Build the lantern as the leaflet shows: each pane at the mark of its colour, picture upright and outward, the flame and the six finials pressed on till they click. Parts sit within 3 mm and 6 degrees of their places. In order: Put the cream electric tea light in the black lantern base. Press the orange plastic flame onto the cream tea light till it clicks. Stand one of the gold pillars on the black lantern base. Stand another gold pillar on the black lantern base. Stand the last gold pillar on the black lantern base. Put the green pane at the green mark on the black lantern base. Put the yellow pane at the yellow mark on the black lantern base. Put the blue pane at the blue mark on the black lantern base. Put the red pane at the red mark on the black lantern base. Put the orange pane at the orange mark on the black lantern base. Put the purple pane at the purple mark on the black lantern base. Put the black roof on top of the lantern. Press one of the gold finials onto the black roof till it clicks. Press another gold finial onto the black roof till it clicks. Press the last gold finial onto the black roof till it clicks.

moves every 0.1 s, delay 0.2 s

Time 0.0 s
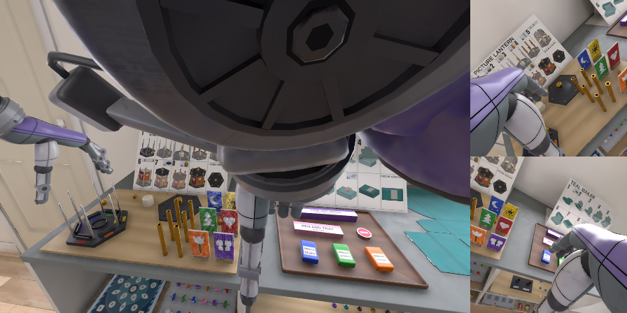C523 R508540288500600500538500593096t515488623i521606624m504606625r487607622e572506267 L421546330500600500463500407096t515512623i521394624m504394625r487393622e382552267 E522523

hold
R500498500 L500498500
R500492500e500492498 L500492500e501495501
R500485499e500484496 L500485499e502489502
R500480499501500500500e500478495 L500480499501500500500e501483501
R500476500e500476494 L500475500e500478501
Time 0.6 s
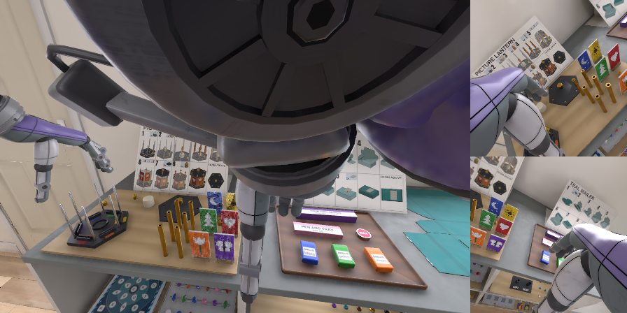C523 R508539289500600500538500593096t515488623i521606624m504606625r487607622e572507267 L421545330500600500462500407096t515512623i521394624m504394625r487393622e382553268 E522523

R500473500e499475494 L499473500e500475501
R500474499e499474493 L500474500e500475499
R500476499e500474493 L500476500e499476498
R500478500501500500500e500475493 L500478499501500499500e499478497
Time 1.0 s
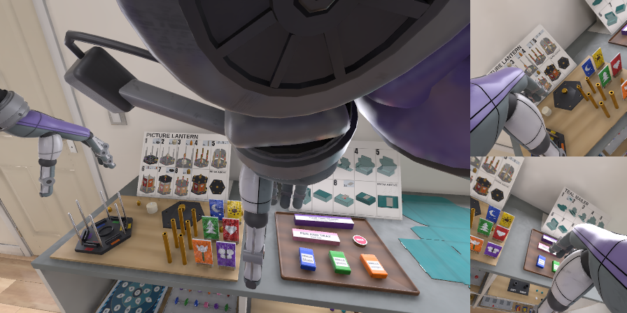C523 R509537291500600501538499593096t515488623i521606624m504606625r487607622e573504266 L422543333500600501462501407096t515512623i521394624m504394625r487393622e383551271 E522523

R500479500e499475492 L500478499e499478497
R499480499e499477492 L500480499500500500500e499478497
R499480499e499477492 L500479500e499477497
R500479500e500476490 L500479500e499476496
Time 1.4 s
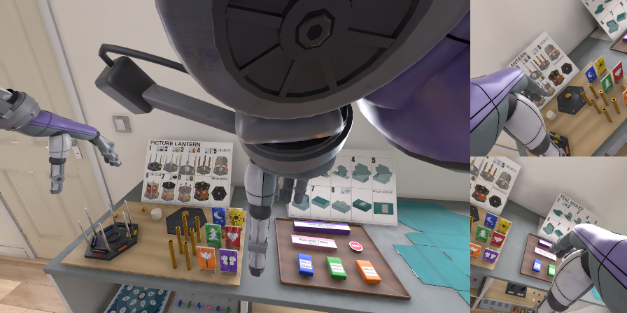C523 R510538295500600502538498593096t515488623i521606624m504606625r487607622e575503266 L424544336501600502462502407096t515512623i521394624m504394625r487393622e384551274 E522523

R501479500e500475488 L500479500e498475494
R500481500e500477488 L500481500e497475493
R500485501e499480488 L500485501e497477493
R501491502499500500500e500484488 L500492502499500500500e498481493
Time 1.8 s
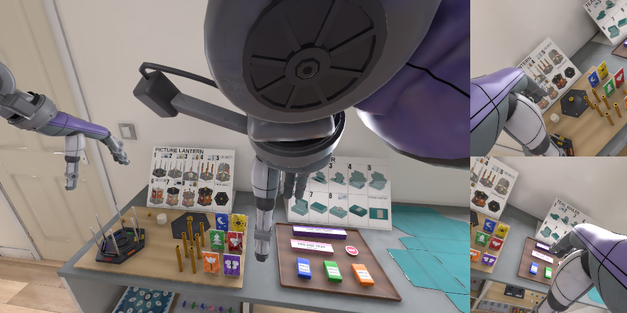C523 R513540300500600502538498593096t515488623i521606624m504606625r487607622e577504267 L426546342501600502463502407096t515512623i521394624m504394625r487393622e386551277 E522523

R502498502498500500500 L501499502499500501500e500490496
R501503502
hold
L499497500
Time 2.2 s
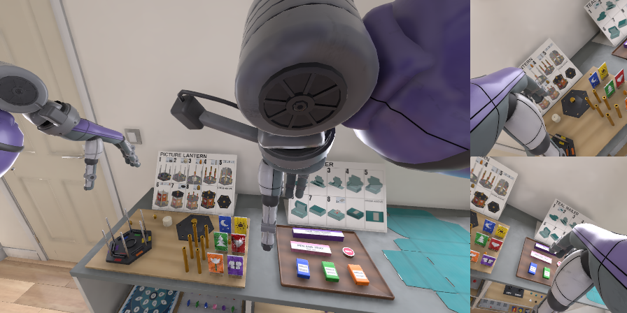C523 R515545306500600499538501593096t515488623i521606624m504606625r487607622e579506269 L428551347500600500462500407096t515512623i521394624m504394625r487393622e387552280 E522523

hold
hold
B500501500
B501503501
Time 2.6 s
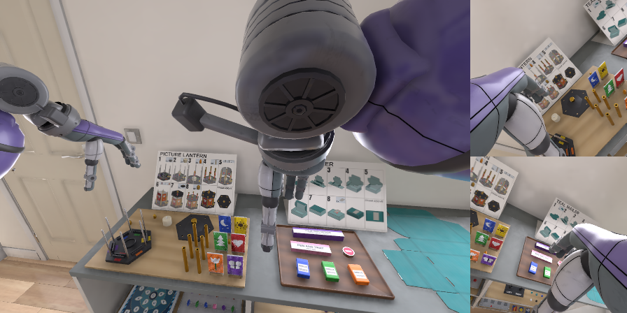C523 R515545306500600500538500593096t515488623i521606624m504606625r487607622e579506269 L428550347500600500462500407096t515512623i521394624m504394625r487393622e387552280 E522523

B502506503
B503508504
B503511504
B504514505
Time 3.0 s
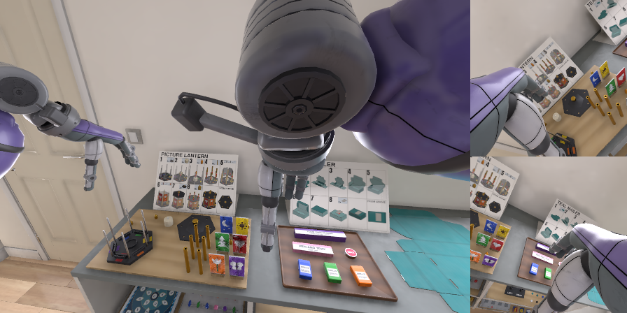C523 R515544306500600500538500593096t515488623i521606624m504606625r487607622e579506268 L428550347500600500462500407096t515512623i521394624m504394625r487393622e387552280 E522523

B505516507
B506518508
B506520509
B507523509
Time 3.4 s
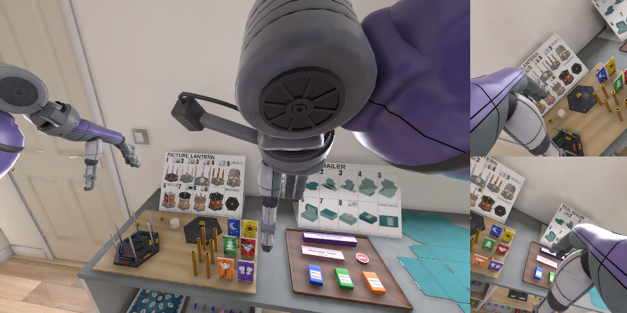C523 R515544305500600500538500593096t515488623i521606624m504606625r487607622e579506269 L428550347500600500462500407096t515512623i521394624m504394625r487393622e387552280 E522523

B508525510
B508526511
B508529512
B509530513
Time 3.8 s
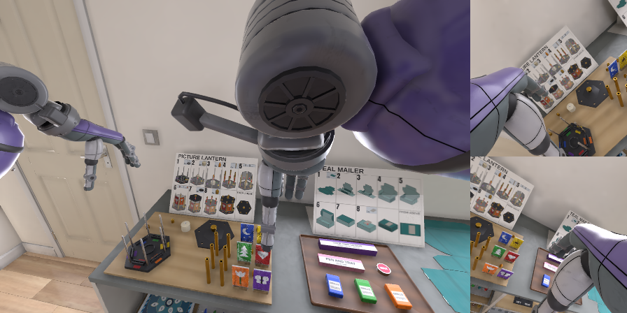C523 R515544305500600500538500593096t515488623i521606624m504606625r487607622e579506269 L428550347500600500462500407096t515512623i521394624m504394625r487393622e387552280 E522523

B510532514
B510533514
B511536514
B511536515
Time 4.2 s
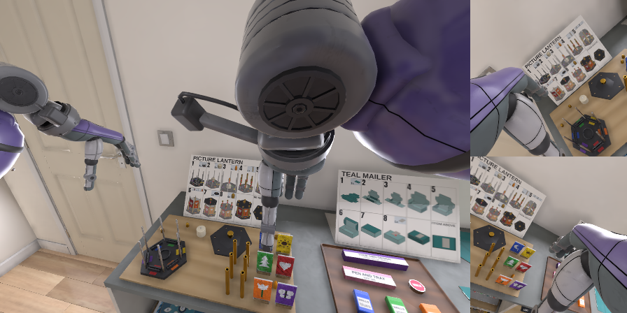C523 R515544305500600500538500593096t515488623i521606624m504606625r487607622e579506269 L428550347500600500462500407096t515512623i521394624m504394625r487393622e387552280 E522523

B511537516
B511538516
B512539516
B512539516
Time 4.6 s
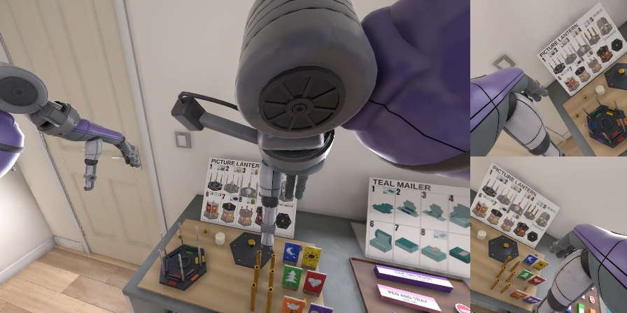C523 R515544305500600500538500593096t515488623i521606624m504606625r487607622e581506267 L428550347500600500462500407096t515512623i521394624m504394625r487393622e389552279 E522523

B512540517
B511539516
B511539516
B512539516
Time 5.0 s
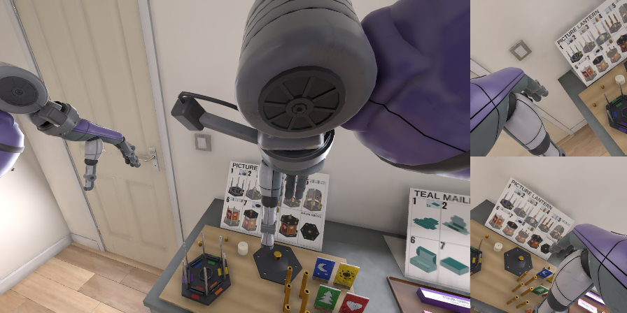C523 R515544305500600500538500593096t515488623i521606624m504606625r487607622e581506266 L428550347500600500462500407096t515512623i521394624m504394625r487393622e389552279 E522523

B512539517
B511538516
B511538516
B511536515
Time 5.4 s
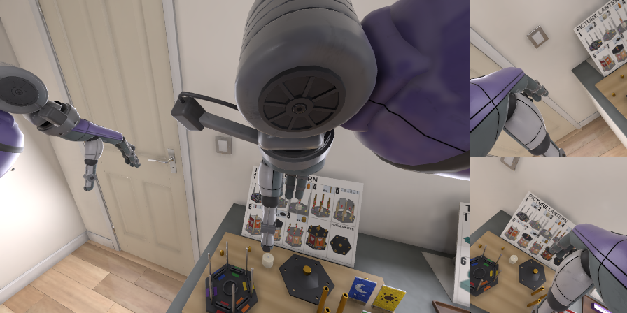C523 R515544305500600500538500593096t515488623i521606624m504606625r487607622e581506266 L428550347500600500462500407096t515512623i521394624m504394625r487393622e389552279 E522523

B511536515
B511535515
B510533514
B510532513
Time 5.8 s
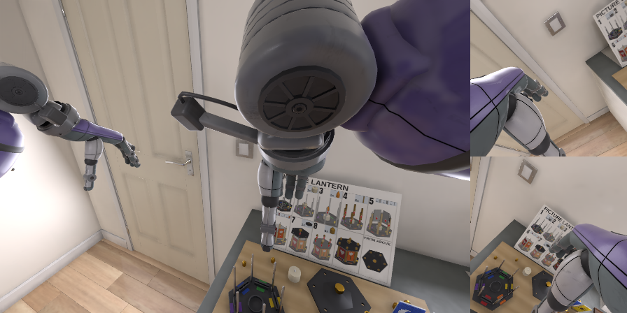C523 R515544305500600500538500593096t515488623i521606624m504606625r487607622e579506268 L428550347500600500462500407096t515512623i521394624m504394625r487393622e387552280 E522523

B509531513
B508529512
B508527511
B508525510
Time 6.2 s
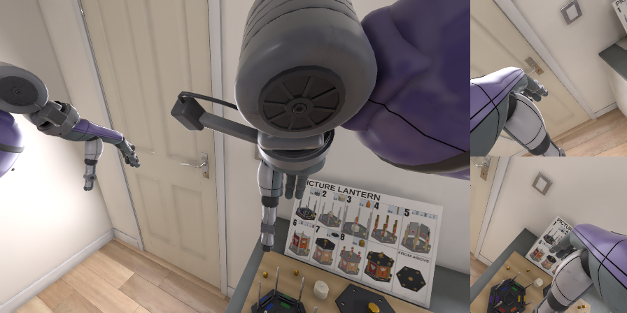C523 R515544305500600500538500593096t515488623i521606624m504606625r487607622e581506267 L428550347500600500462500407096t515512623i521394624m504394625r487393622e389552279 E522523

B507523510
B506521509
B506518508
B505516507
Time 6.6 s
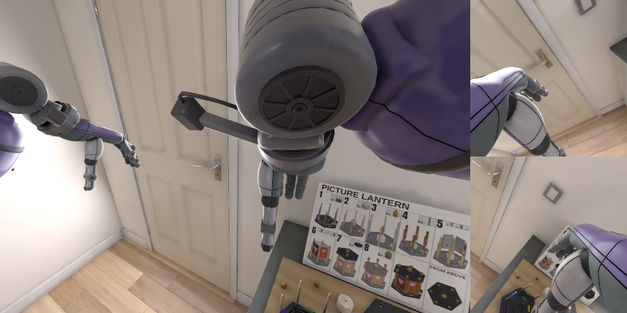C523 R515544305500600500538500593096t515488623i521606624m504606625r487607622e579506268 L428550347500600500462500407096t515512623i521394624m504394625r487393622e387552280 E522523

B504513505
B504511504
B503509504
B502506503
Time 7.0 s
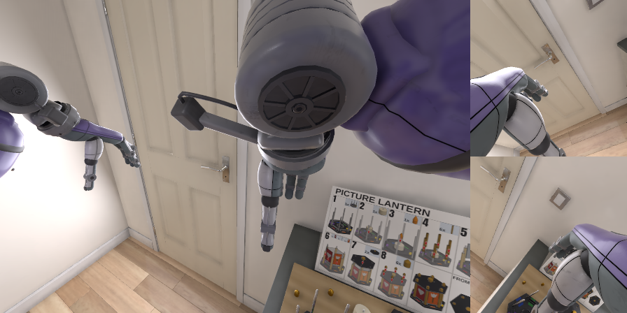C523 R515544305500600500538500593096t515488623i521606624m504606625r487607622e580506268 L428550347500600500462500407096t515512623i521394624m504394625r487393622e388552279 E522523

B501503501
hold
hold
hold
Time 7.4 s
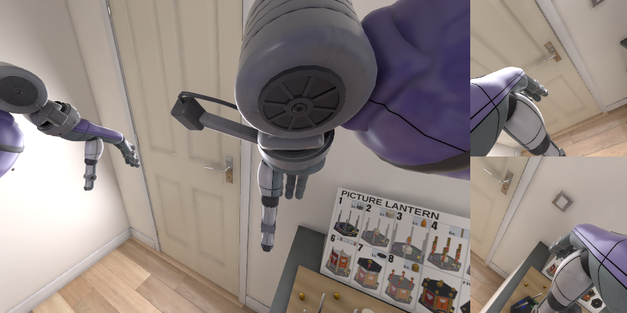C523 R515544305500600500538500593096t515488623i521606624m504606625r487607622e579506268 L428550347500600500462500407096t515512623i521394624m504394625r487393622e387552280 E522523

hold
hold
E486510
E459530
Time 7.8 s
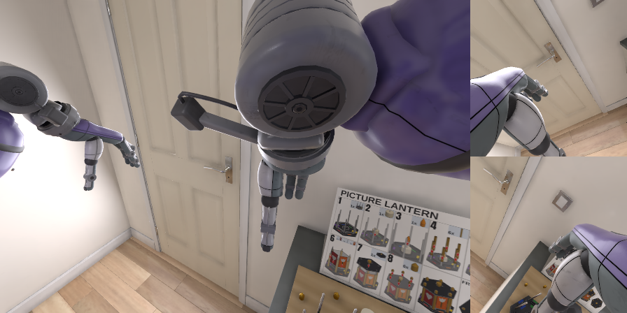C523 R515544305500600500538500593096t515488623i521606624m504606625r487607622e579506269 L428550347500600500462500407096t515512623i521394624m504394625r487393622e387552280 E522523

E425555
E396577
E381588
E384585
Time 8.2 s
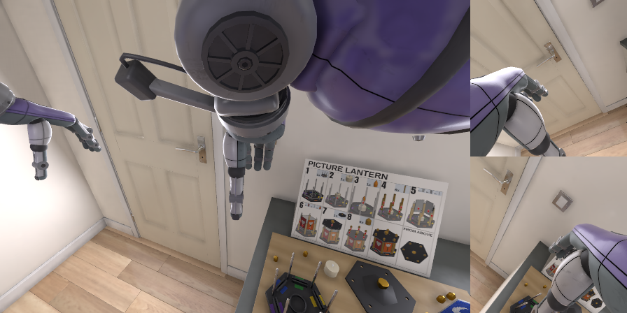C532 R499541308500600500518500598096t515488623i521606624m504606625r487607622e569502285 L405547331500600500482500402096t515512623i521394624m504394625r487393622e379548258 E511532

E404570
E438546
hold
hold
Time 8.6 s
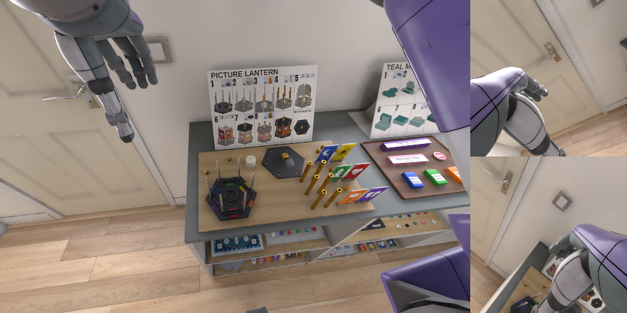C553 R459533302500600500469500595096t515488623i521606624m504606625r487607622e532494316 L366539277500600500531500405096t515512623i521394624m504394625r487393622e379541200 E482553

hold
hold
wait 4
Ri501500500m501500500r500484501
Ri502500500r500456492
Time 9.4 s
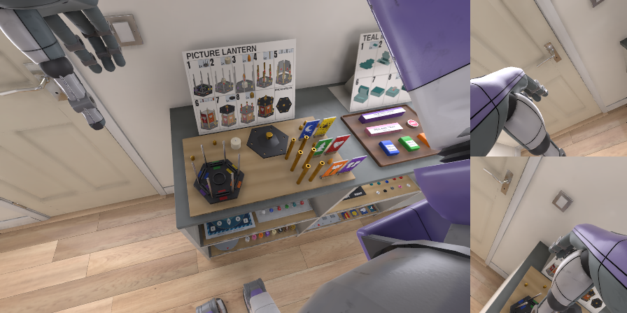C555 R456532301500600500465500594096t515488623i521606624m504606625r487607622e529494318 L365538273500600500535500406096t515512623i521394624m504394625r487393622e380540196 E479555

Ri502500500m502500500r502438465
Rr503452448
Rr502478457
hold
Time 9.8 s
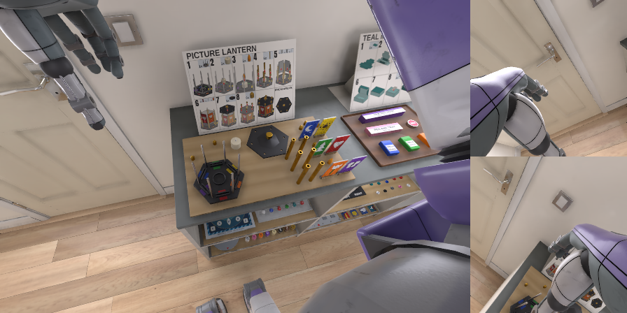C555 R456532301500600500465500594096t515488623i523605624m506606625r488550601e529494318 L365538273500600500535500406096t515512623i521394624m504394625r487393622e380540196 E479555

Rr500499493
Rr500501496
Re496509503
Re491520506
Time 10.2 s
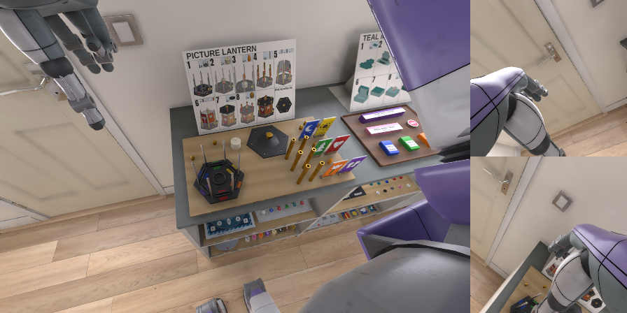C555 R456532301500600500465500594096t515488623i523606624m506606625r490539568e529494318 L365538273500600500535500406096t515512623i521394624m504394625r487393622e380540196 E479555

Re489526507
Re489523505
R500496500t500505501i500491501m500494500
R500488500t500511501i500486501m500489500e502488496
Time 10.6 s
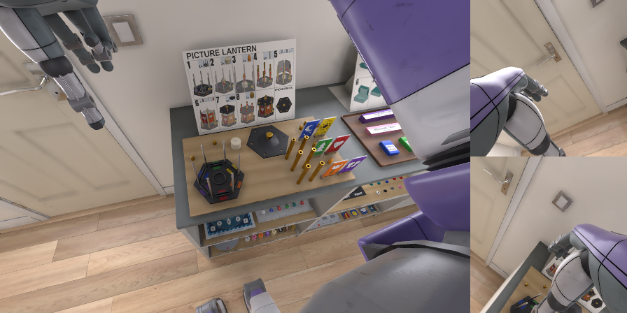C555 R456532301500600500465500594096t515488623i523606624m506606625r490540566e526501320 L365538272500600500535500406096t515512623i521394624m504394625r487393622e380540196 E479555

R500486499t500511501i501486500m500488500e505481495
Rt500512500i501489500m500488500
Rt500512500i500488500m500488500
R500499501t500513500i500493500m500488500
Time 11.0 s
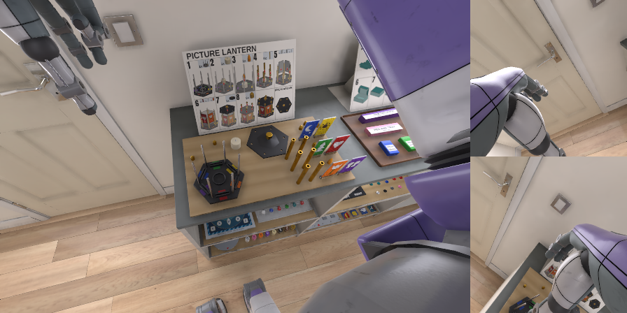C555 R456528301500600500465500594079t515499624i524590625m506595625r490540566e525499319 L365538272500600500535500406096t515512623i521394624m504394625r487393622e380540196 E479555

Rt500511500i500495500m500489500
Rt500504500i500496500m500495500
Rt500503500m500497500
Rt500504500i500497500m500498500
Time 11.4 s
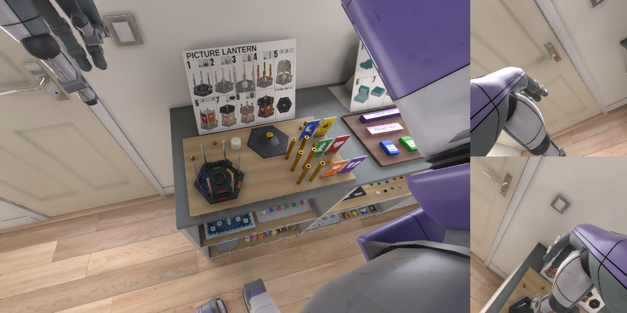C555 R457528301500600500465500594052t515513624i524581625m506580625r490540566e526499319 L365538272500600500535500406096t515512623i521394624m504394625r487393622e380540196 E479555

R502503502500501500500t500501500i500499500m500499500e504498500 L503502501501501500500
R505508507500504500500t500507499i500496499m500496499r500500499e510494500 L509505503502502500500
R510517514500508500500t500499500i500501500m501500500r501500500e517491500 L519510506503505499500
R516527523500512500500t500499500i500501500m500501500e523491501 L530516510504508498500
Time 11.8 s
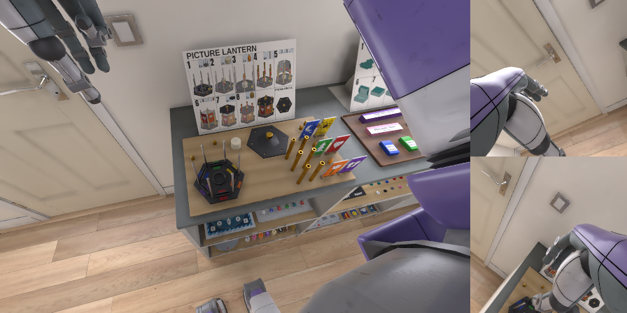C555 R458530303500600500467500595046t515516624i524577625m506578625r490540566e528497319 L366539273500600502534502406096t515512623i521394624m504394625r487393622e381542196 E479555

R520533529500515500500e526489500 L538520513506510498500
R522536532500517500500e524488498 L542523514507511497500
R523536532500518500500r499500500e520495500 L543523514507512497500
R523537532500518500500e515509505 L543525514507512497500
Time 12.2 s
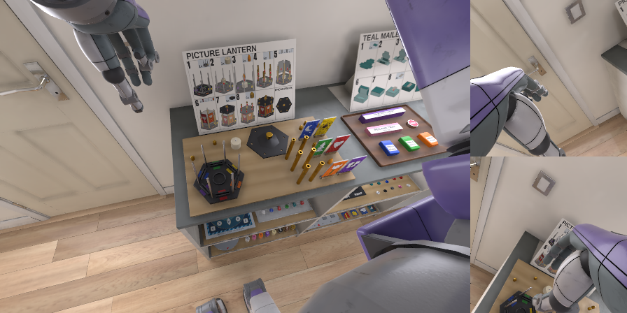C555 R466544315500600500489500599048t515516624i524578625m506579625r491540566e538493319 L382547279503599510520509403096t515512623i521394624m504394625r487393622e384555198 E479555

R523538533500517500500e512518508 L543524514507512496500
R523538534501518500500 L543524515507513496500
R522538532500517500500 L542530515507514495500
R522538532500517500500 L543539514508516494500
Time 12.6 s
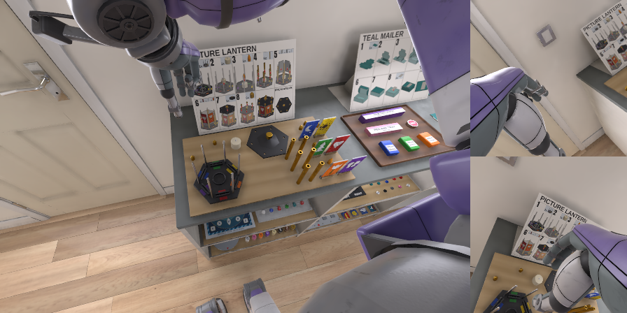C555 R475558327500600499513500599048t515515624i524578625m506579625r490540566e543497321 L399557285510598518505518402096t515512623i521394624m504394625r487393622e389565200 E479555

R523539533501518500500 L539550513508518493500
R523537532501518500500 L530558510508519492500
R523537532500518500500 L519560507508517492500
R522537532500517500500 L508554503506514494500e530519492
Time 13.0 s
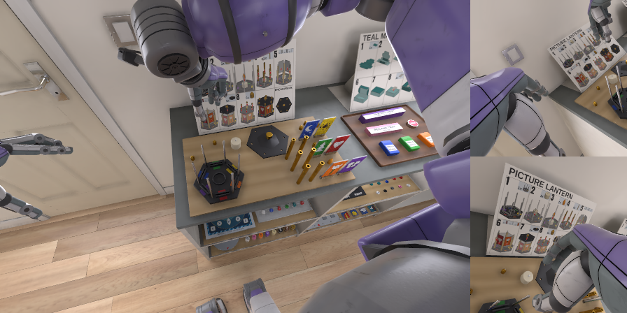C555 R486578344500600500542500591048t515515624i524578625m506579625r490540566e548510324 L419579291527593526479532408096t515512623i521394624m504394625r487393622e406584197 E479555

R522538532501517500500 L502542501504510496500
R522539532501517500500 L500529500502507497500
R518539527501514500500 L499515500501504499500
R514540520501511500500
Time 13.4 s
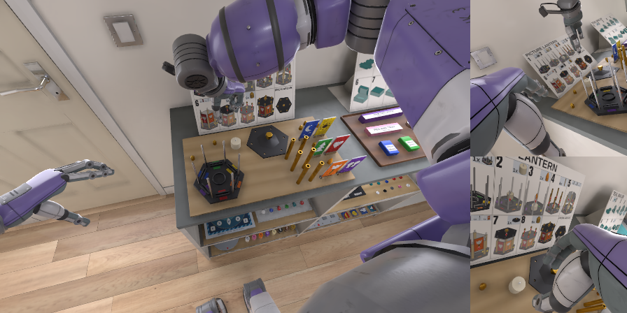C555 R496595358500600499565500576048t515515624i524578625m506579625r490540566e549520326 L422598292538588527467540415096t515512623i521394624m504394625r487393622e415590195 E479555

R508541511500506500500 L500501500
R503543504500502500500
R500540500
R500533500
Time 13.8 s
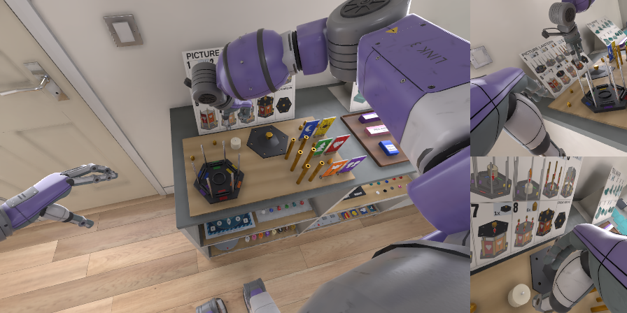C555 R500613364500600499573500569048t515515624i524578625m506579625r490540566e545531326 L421599293538588527466541415096t515512623i521394624m504394625r487393622e416590195 E479555

R499524500
R500518500
R500512499
R500506499
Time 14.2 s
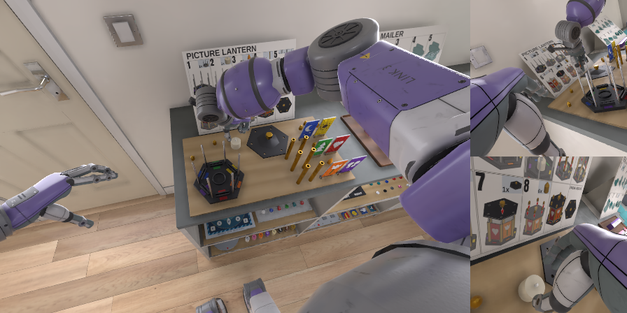C555 R500625364500600499572500569048t515515624i524578625m506579625r490540566e543539325 L421599293538588527466540415096t515512623i521394624m504394625r487393622e416590195 E479555

hold
hold
R499508500
R499516500
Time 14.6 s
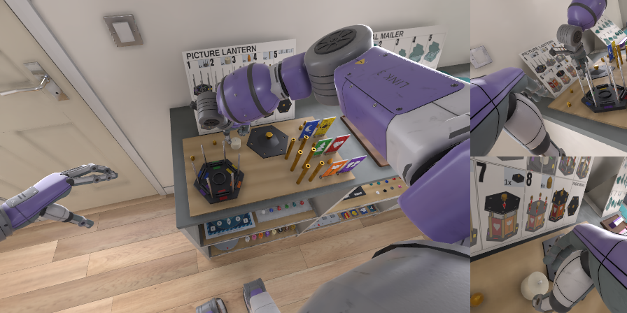C555 R500626364500600500572500569048t515515624i524578625m506579625r490540566e542539325 L421599293538588527466540415096t515512623i521394624m504394625r487393622e416590195 E479555

R500516499
R500511500
R500506500
hold
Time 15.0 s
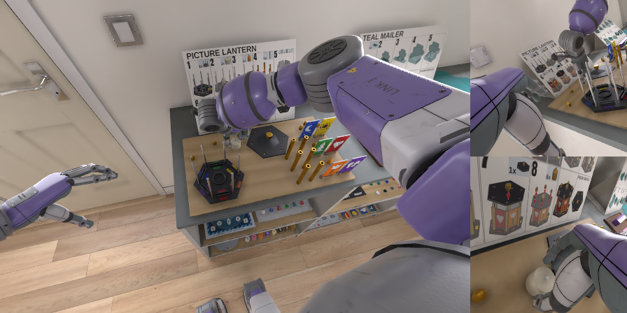C555 R500632364500600500572500569048t515515624i524578625m506579625r490540566e540543324 L421599293538588527466540415096t515512623i521394624m504394625r487393622e416590195 E479555

R500500500
hold
Rt500503500i500497500m500497500
Rt500505500i500495500m500495500
hold
Rt500504500i500496500m500495500
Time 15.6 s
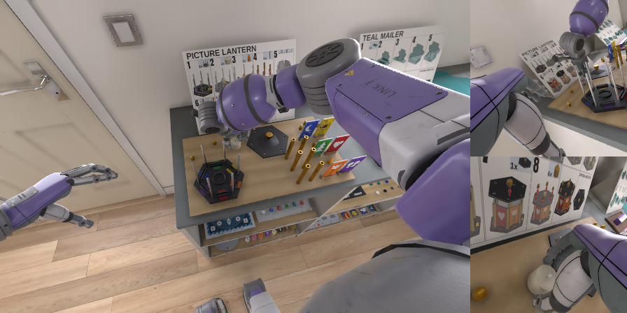C555 R500633364500600500572500569045t515517624i524577625m506577625r490540566e540544324 L421599293538588527466540415096t515512623i521394624m504394625r487393622e416590195 E479555

Rt500504500i500496500m500495500
Ri500496500m500495500
Rt500504500i500496500m500495500
Rt499500500i500501500m501500500
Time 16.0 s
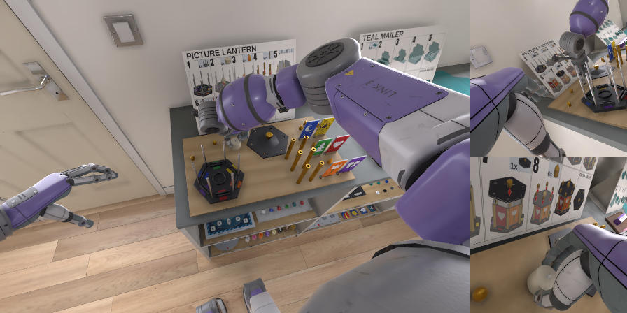C555 R500633364500600500572500569034t515522624i524571625m506570625r490540566e540544324 L421599293538588527466540415096t515512623i521394624m504394625r487393622e416590195 E479555

Rt500507499i500498500m500498499r500500499
Rt501515497i499494499m500494498r500500497
Rt502519495i499491498m499491497
Rr500500497
Rt501518496i499489498m500490497r500500497
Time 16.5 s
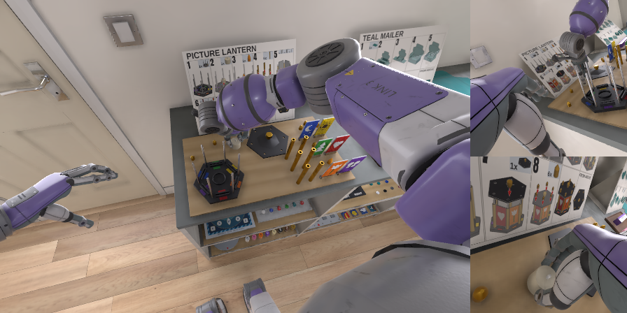C555 R500633364500600500572500569032t515523624i524570626m506570625r490540565e540544324 L421599293538588527466540415096t515512623i521394624m504394625r487393622e416590195 E479555

hold
Rr500500497
R500499500t502519495i499491497r500501497
R500492500
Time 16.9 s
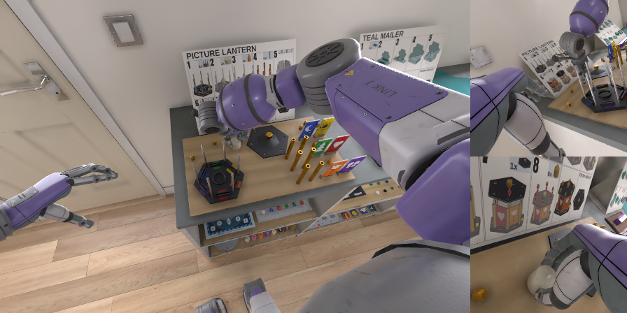C555 R500633364500600500572500569030t515524624i524569626m506569625r490540561e540544324 L421599293538588527466540415096t515512623i521394624m504394625r487393622e416590195 E479555

R500483500r500501497
R499469500
R500456500
R500450500i498491498r500502499
